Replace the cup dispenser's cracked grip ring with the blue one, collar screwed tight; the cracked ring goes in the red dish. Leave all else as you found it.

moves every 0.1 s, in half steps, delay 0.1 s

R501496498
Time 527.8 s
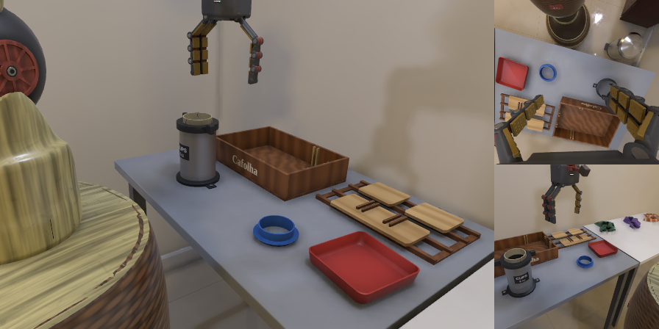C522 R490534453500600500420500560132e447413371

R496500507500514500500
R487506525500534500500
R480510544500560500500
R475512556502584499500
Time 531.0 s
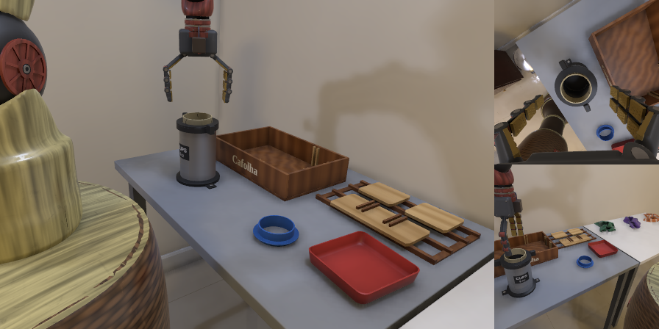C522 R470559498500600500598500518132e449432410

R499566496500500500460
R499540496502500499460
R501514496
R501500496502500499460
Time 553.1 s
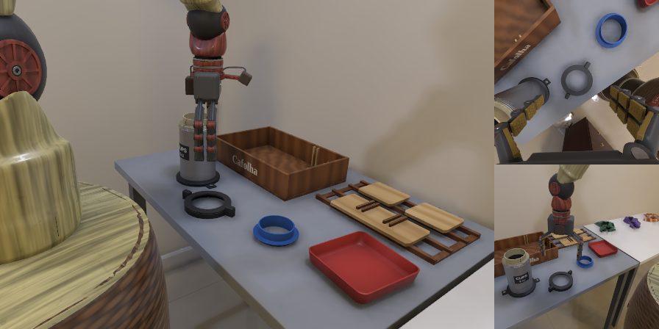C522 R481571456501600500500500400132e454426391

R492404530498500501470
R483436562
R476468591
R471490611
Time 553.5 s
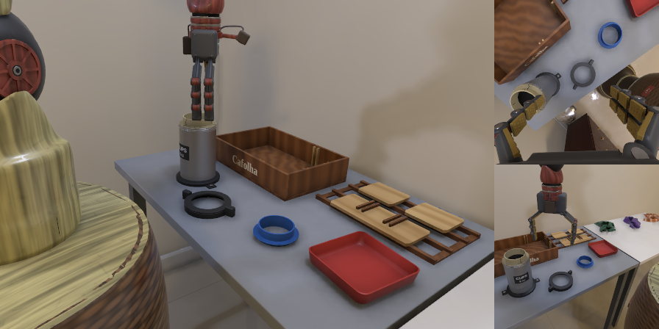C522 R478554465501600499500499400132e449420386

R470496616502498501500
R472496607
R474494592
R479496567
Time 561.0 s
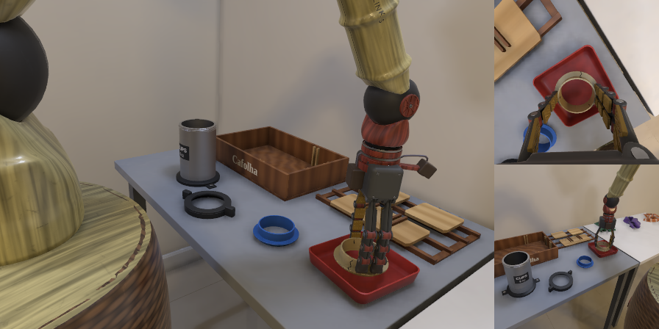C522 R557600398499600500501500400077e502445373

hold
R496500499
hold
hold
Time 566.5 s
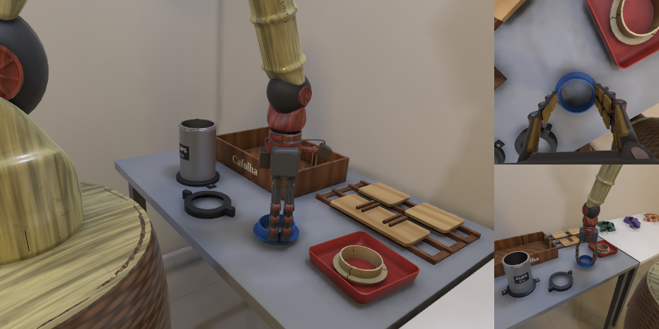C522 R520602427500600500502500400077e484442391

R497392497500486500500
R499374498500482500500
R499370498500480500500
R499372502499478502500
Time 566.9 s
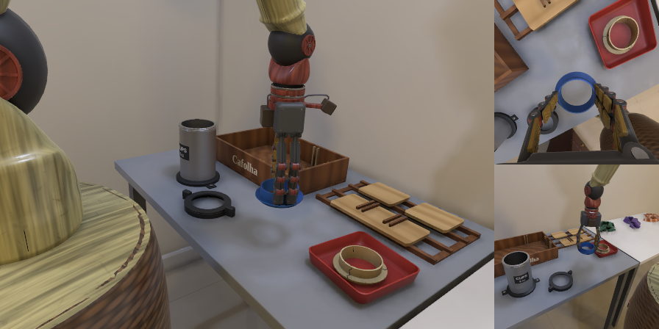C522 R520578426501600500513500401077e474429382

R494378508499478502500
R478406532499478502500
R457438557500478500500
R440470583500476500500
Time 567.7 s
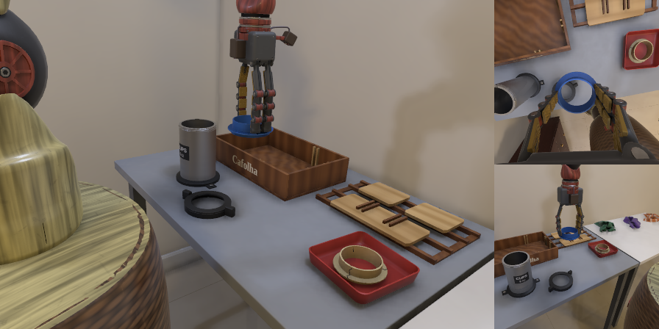C522 R502554452501600499546499411077e458419381

R424496601502476501500
R425498602502476501500
R425500602501478504500
R425498602501480504500
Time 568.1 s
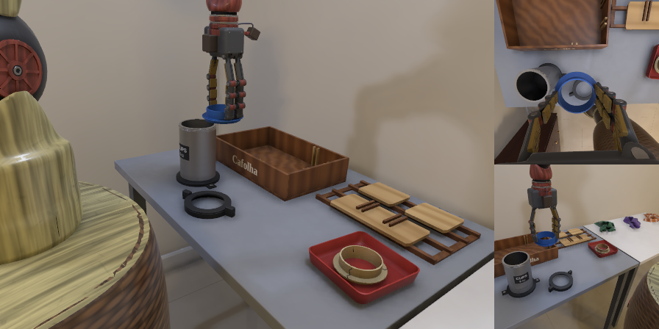C522 R486554475501600499561499421077e454423393

R428500599502482501500
R440510583502486501500
R454522560502492501500
R474534533502496501500
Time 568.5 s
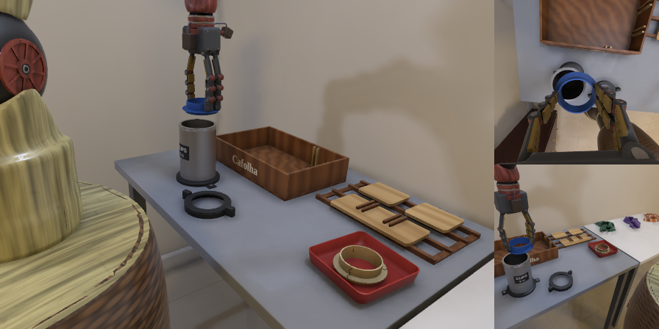C522 R472555495500600499570499429077e450430407

R491534511
R499522498502500501500
hold
hold
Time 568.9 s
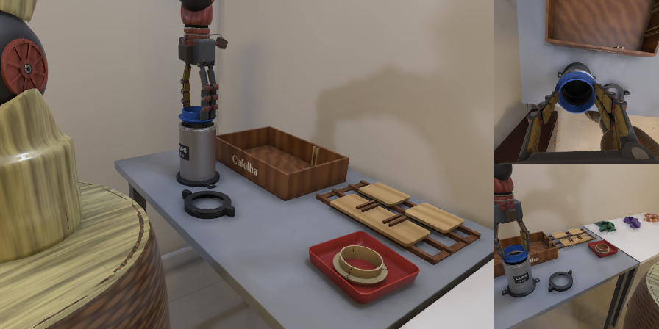C522 R469562498500600500571500430077e450434412

hold
R502504499
R502508499
R501510498
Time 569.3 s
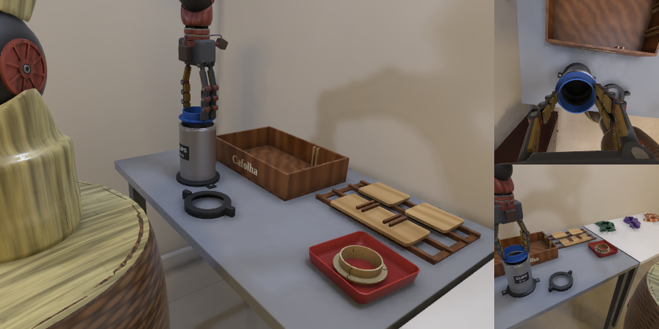C522 R469563499500600500571500430077e450435413

R501506496
R501506496
R499504496
R499506498
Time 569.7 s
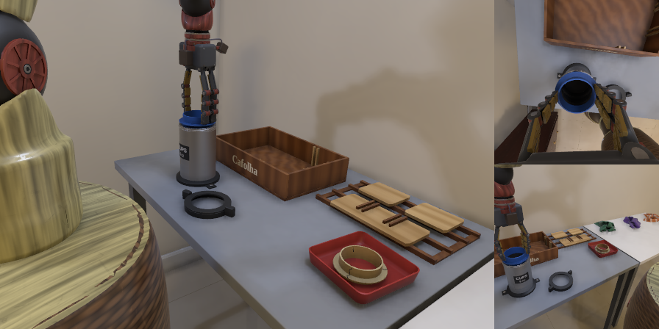C522 R470565499500600500571500430077e450436413

R501508498
hold
hold
R499498496500500500521
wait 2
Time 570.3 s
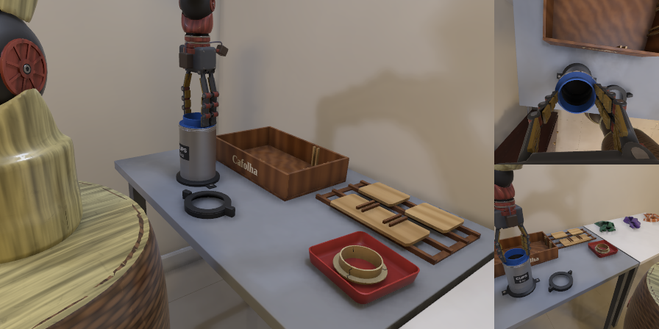C522 R470566499500600500571500430077e450436414

hold
R501498498
hold
hold
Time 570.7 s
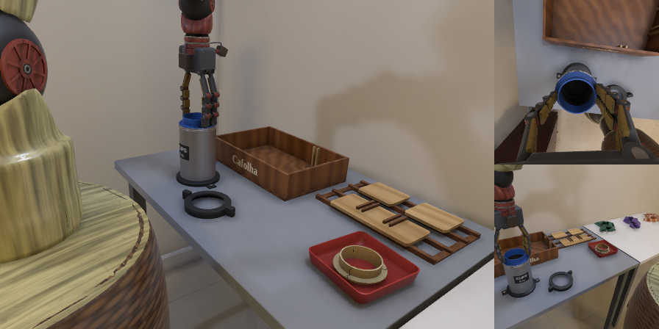C522 R469567499500600499571500430088e450437414

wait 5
R501496496
hold
hold
hold
R501476496502510499500
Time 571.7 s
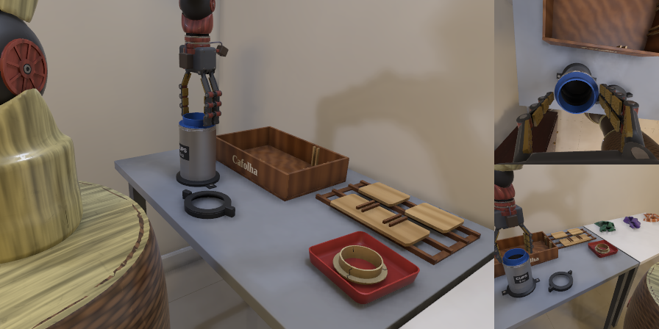C522 R470566499500600499571500430098e450437414

R501456491502524499500
R506442473500542500500
R511446448500558500534
R518464423500576500500
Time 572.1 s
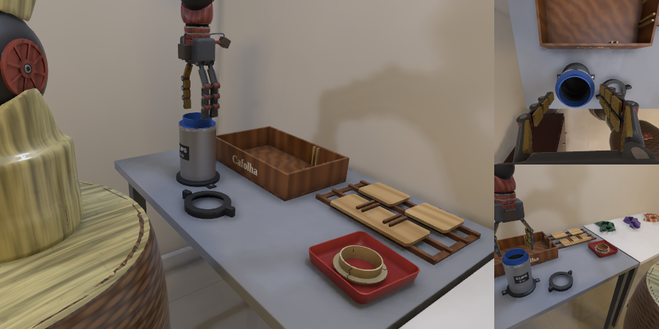C522 R470559496500600500558500418098e450432410

R525484404498590501500
R529496397498596501500
R529500395500596500500
R527506396498588501500
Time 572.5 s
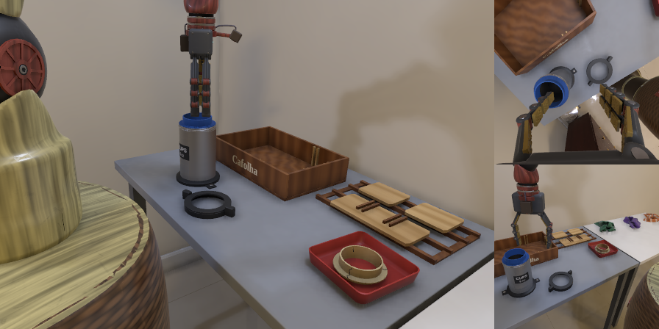C522 R475555478500600500497500400100e450424396

R524518401498576501500
R520546427498546501500
R511578455498518501500
R506602479
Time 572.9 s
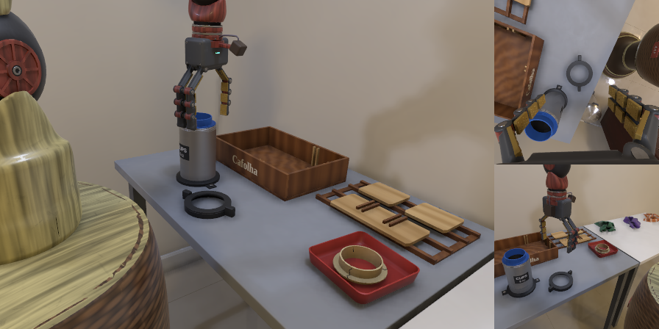C522 R480560458500600501446501416131e451421385

R502612493
R501604496
R498590494
R499564496
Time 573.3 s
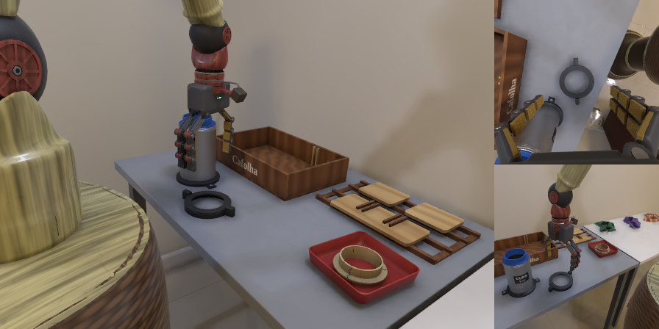C522 R481584456499600499445499417132e456431397

R501542496
R501518498
hold
hold
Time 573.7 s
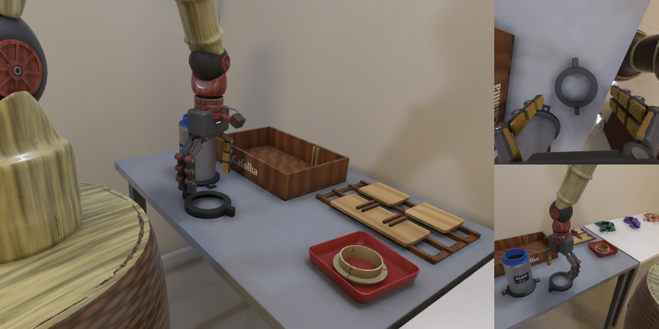C522 R481595455499600500445499417132e459437403

hold
R501514498
R501534498
R501550498
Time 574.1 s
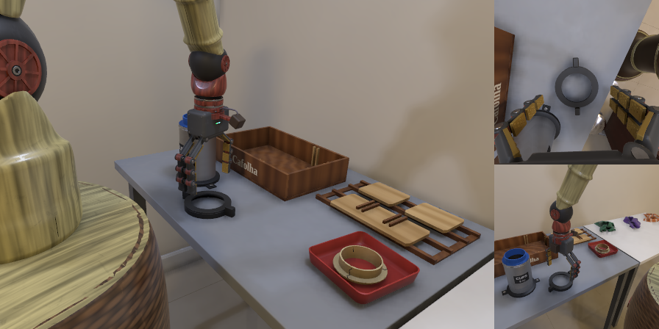C522 R481596455500600500445500417132e459438404

R501552498499500498460
R501542496499500498460
R499526496502500499460
R499510496
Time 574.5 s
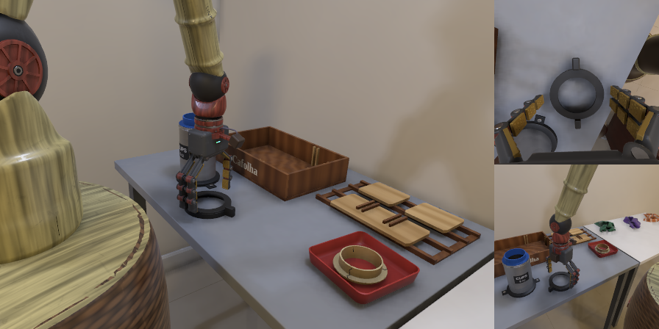C522 R481607455500600499445499417132e462445410

R499500496500500500460
R501496498500500500460
R501498498500500500460
R499498498500500500490
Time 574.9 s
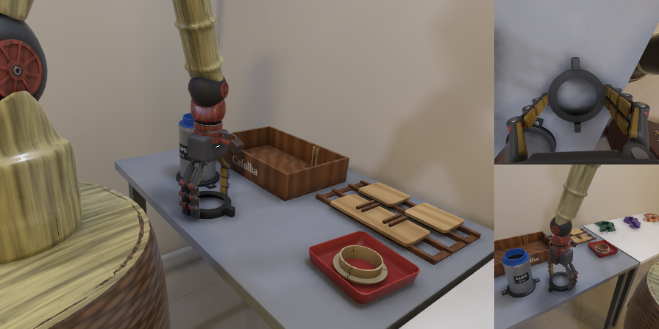C522 R481609455500600500445500416113e462446411

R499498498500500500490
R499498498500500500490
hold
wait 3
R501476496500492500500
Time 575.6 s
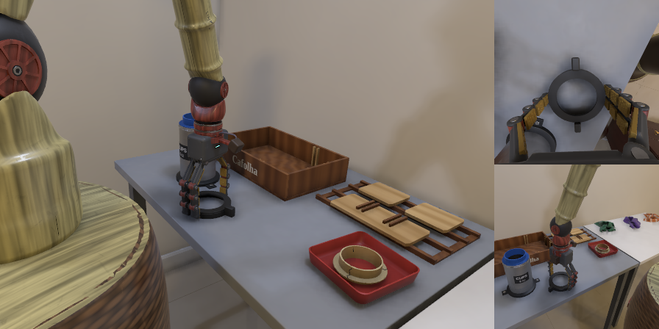C522 R481609455500600500445500417112e462446411

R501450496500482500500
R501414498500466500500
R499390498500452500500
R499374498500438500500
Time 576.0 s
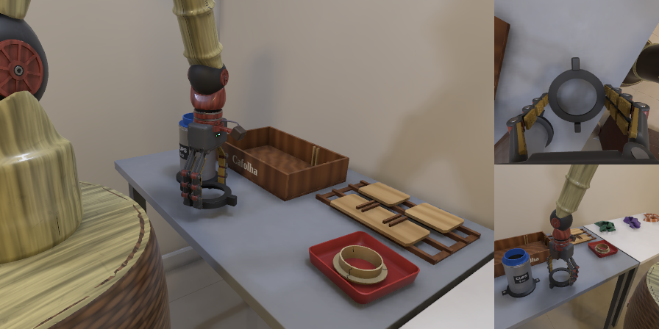C522 R481599455501600500457500410113e460439405

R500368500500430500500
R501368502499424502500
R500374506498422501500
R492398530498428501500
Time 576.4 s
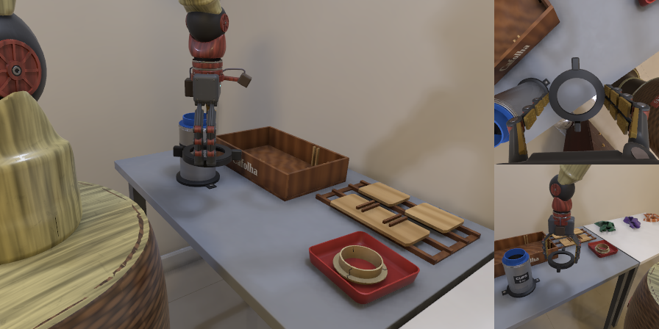C522 R481572455501600501507501400113e453424390

R485428559498432501500
R476464593498430501500
R470486616501428502500
R468498623502432501500
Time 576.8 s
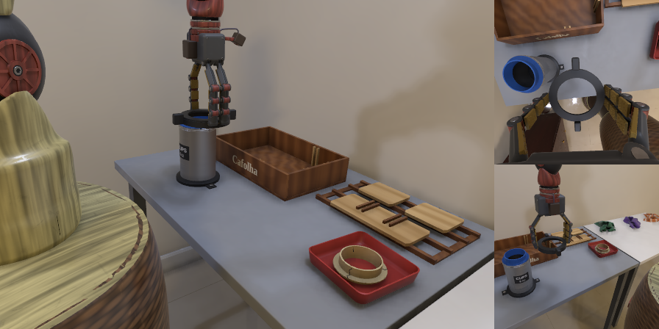C522 R478556467501600499557499418112e450422390

R469498618502438501500
R473508596502454501500
R478520572504470501500
R488532537504486501500
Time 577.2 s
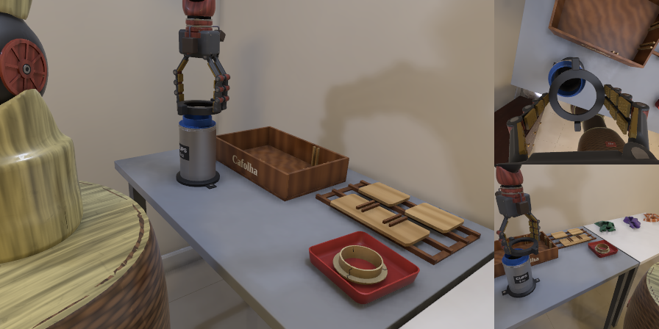C522 R471557493500600498587499451112e450431407

R495534512
R501522498
hold
hold
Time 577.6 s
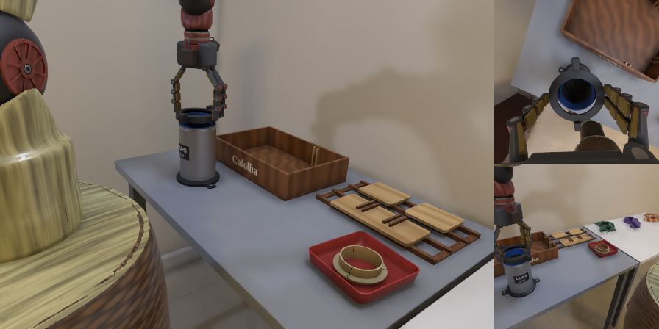C522 R470564498500600500590500457112e450435413

R499496498
hold
hold
R499500498
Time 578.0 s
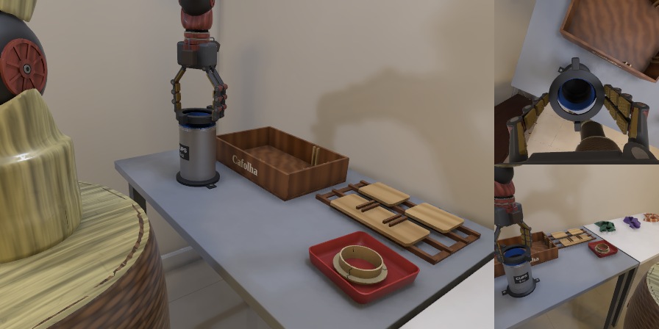C522 R470564498500600500590500457112e450435413

R499502498
R499502498
R501500498
R501502498
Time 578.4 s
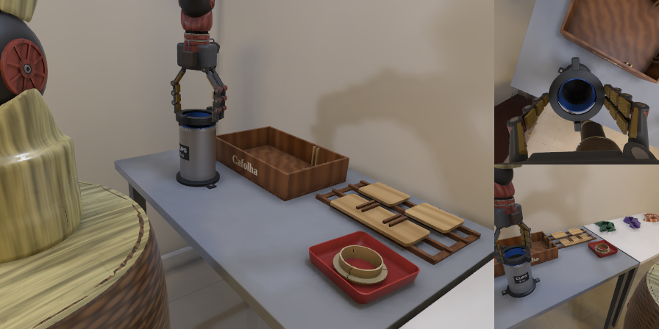C522 R469565499500600500590500457112e450436414

R501504496
R501508496
R501510496
R501510498
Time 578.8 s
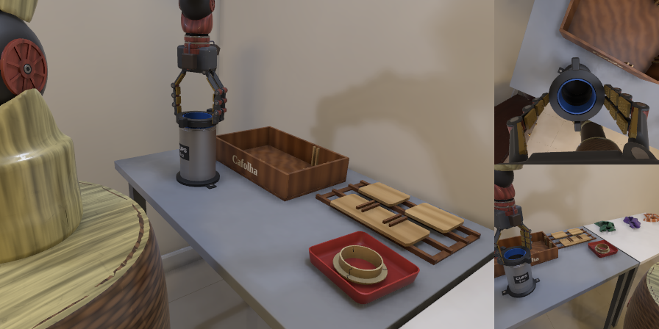C522 R470567499500600500590500457112e450436414

R499508498
R499504496
hold
hold
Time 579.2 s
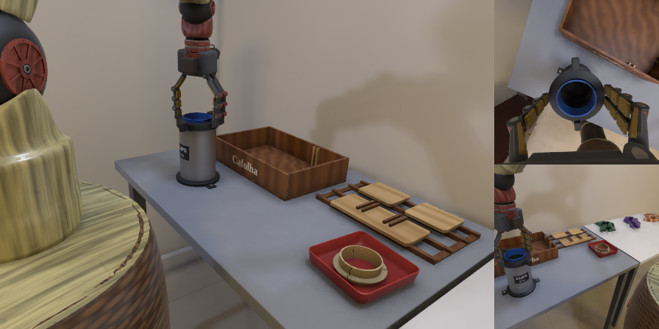C522 R470569499500600500590500457112e450437415

R499502496500524500500
R501502498500552500500
R501502498500578500500
R501502498500596500500
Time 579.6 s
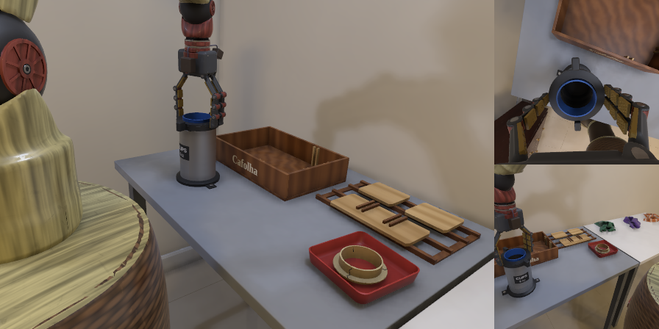C522 R470569499500600500581500441112e450438415

R499502496500602500500
R499502496500602500500
R499502496500604500500
R499502498500604500500
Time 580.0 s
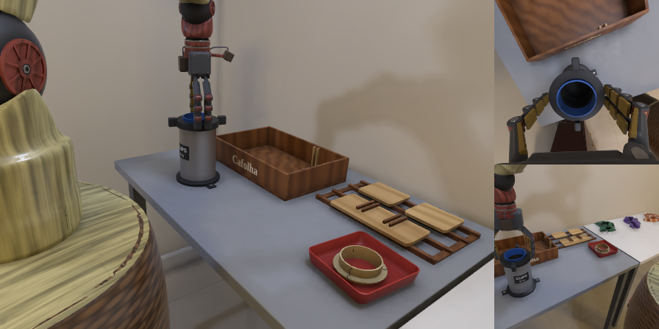C522 R470569499500600500520500402112e450438415

R499502498500604500500
R499502498500604500500
R499502498501602502500
R499502498501602502500
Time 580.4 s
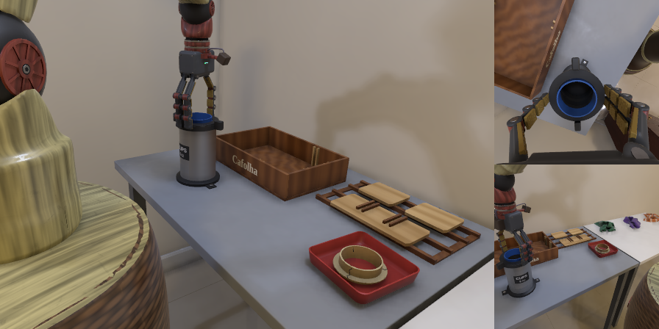C522 R470569498501600500454500411112e450438415

R499502498501604502500
R499502498500604500500
R499502498500604500500
R499502498501604502500
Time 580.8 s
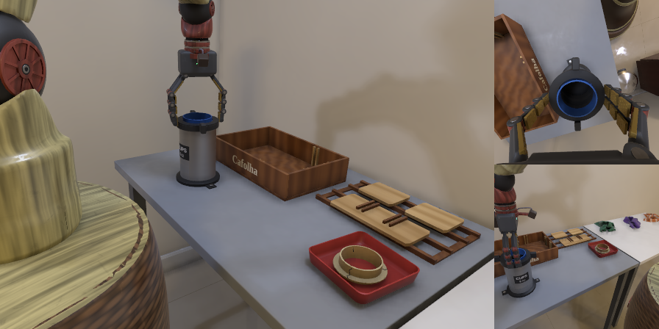C522 R470569498500600500403500477112e450438415

R499502498501604502500
R499502498500602500500
R499502498500602500500
R499502498502604499500
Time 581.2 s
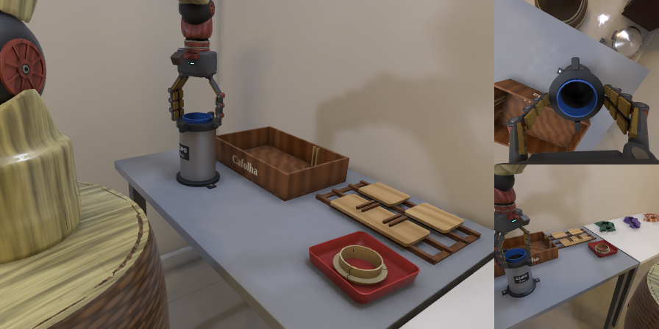C522 R469569498500600499414500552112e450438415

R499502498502604499500
R499502498500604500500
R501502498501604502500
R501502498500604500500
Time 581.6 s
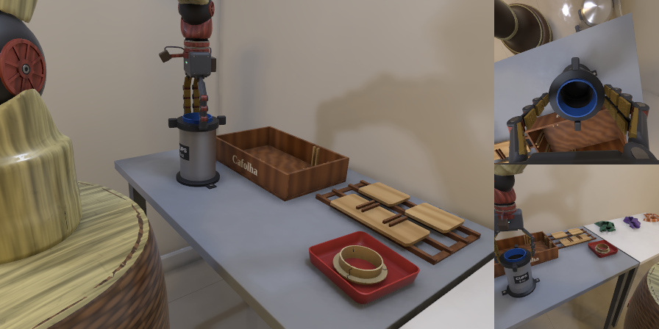C522 R469569498500600500475500597112e450438415

R501502498500604500500
R501502498500602500500
R501502498500602500500
R501502498500604500500
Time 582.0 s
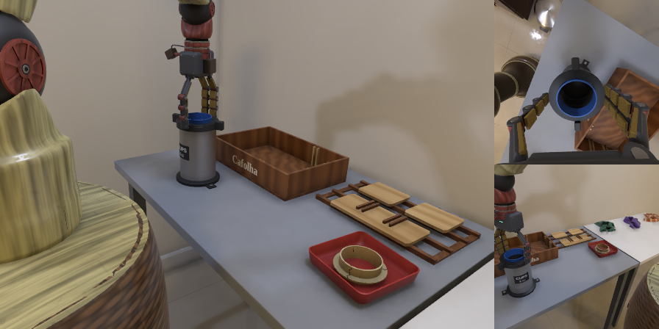C522 R469569498500600500550500587112e450438415

R501502498500604500500
R501502498500600500500
R501502498500586500500
R501502498500566500519
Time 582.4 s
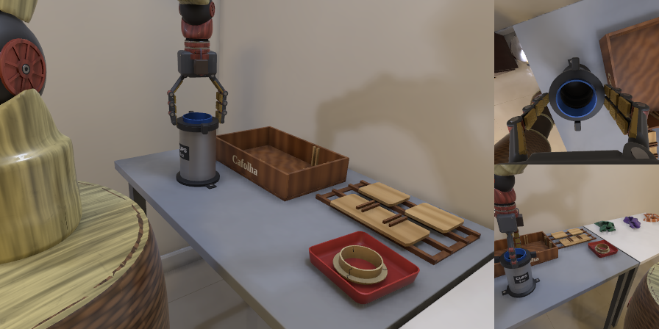C522 R469569499500600500596500528112e450438415

R501502498500536500500
R499502498500512500500
hold
hold
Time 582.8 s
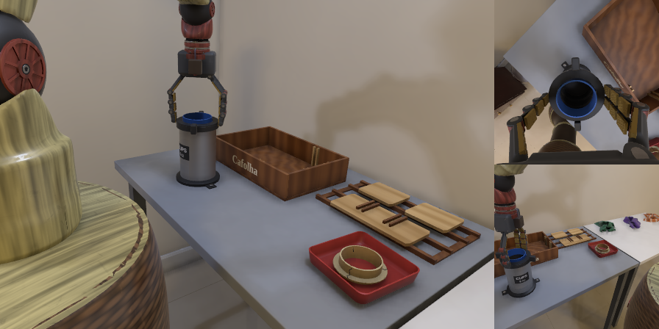C522 R470569499500600500600500498112e450438415

hold
R501494496
hold
hold
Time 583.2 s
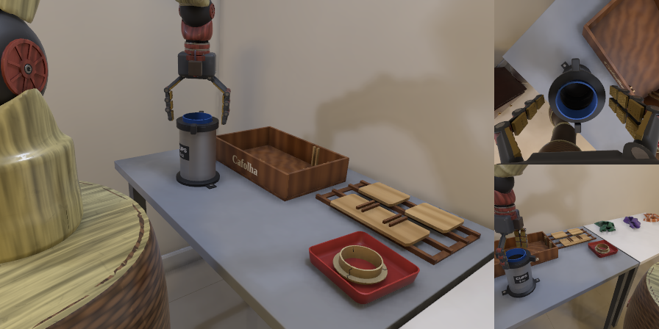C522 R469570499500600500600500498131e450438416

hold
hold
R501482496500468500500
R501468496500434500500
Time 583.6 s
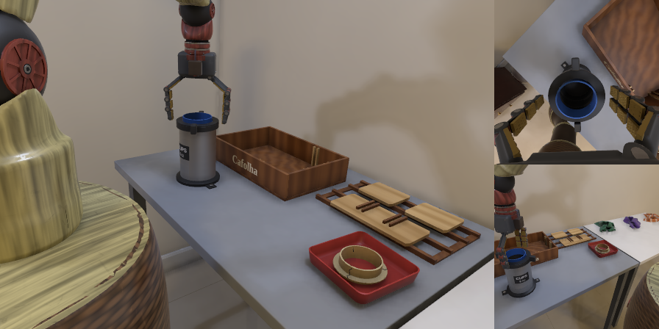C522 R470570499500600500600500501131e450438415

R501472496500414500500
R501488496500404500500
R499498498500400500500
R499498498500400500500
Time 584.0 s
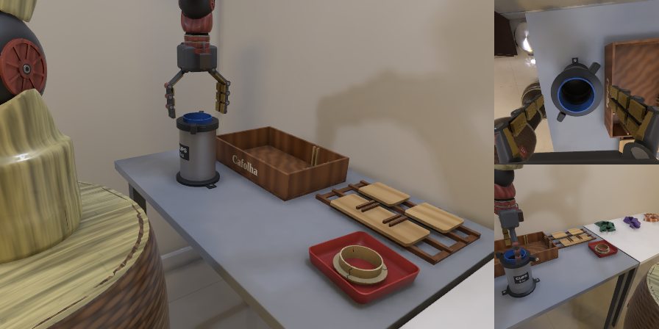C522 R470566498500600500578500562131e450436414

R501496496500400500500
R501496496500400500500
R501496496500400500500
R501496498501400502500
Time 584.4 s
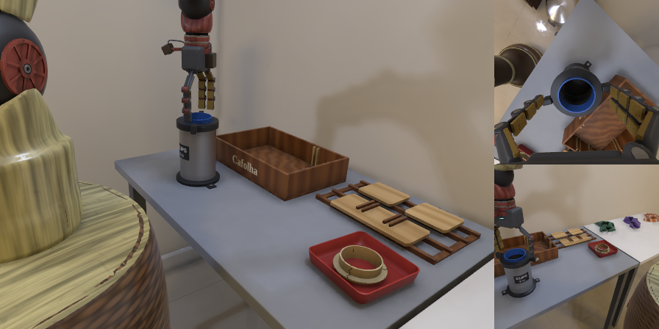C522 R469566498500600500513500599131e450436414

R501496498501400502500
R501498498500402500500
R499498498502402499500
R499496498500400500500
